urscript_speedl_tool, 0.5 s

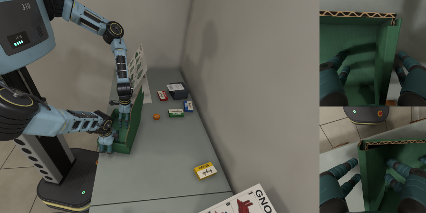R -189 692 481, 2 98 19, 14 -19 97, 53, tips 19 -36 127, 19 34 128, -19 33 127, -19 -33 128. L -144 707 682, 0 100 2, 13 -2 99, 101, tips 19 58 131, 19 -59 131, -19 -58 131, -19 58 131. Base. Camera 1524, 5 66 75, 100 -8 0

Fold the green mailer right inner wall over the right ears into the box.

speedl(in_tool([0.000, -0.008, 0.010, 0.17, -0.01, 0.00]), a=5) # right
rq_move(134) # right
set_thumb([0.000, 0.000, -0.002]) # right
set_index([0.000, -0.002, -0.002]) # right
set_middle([0.000, -0.001, -0.002]) # right
set_ring([0.000, 0.000, 0.000]) # right
speedl(in_tool([0.000, 0.000, 0.000, 0.00, 0.00, 0.00]), a=5) # left
rq_move(30) # left
set_thumb([0.000, 0.000, 0.000]) # left
set_index([0.000, 0.003, 0.002]) # left
set_middle([0.000, 0.000, 0.000]) # left
set_ring([0.000, 0.000, 0.000]) # left
set_base([0.000, 0.000, 0.000])
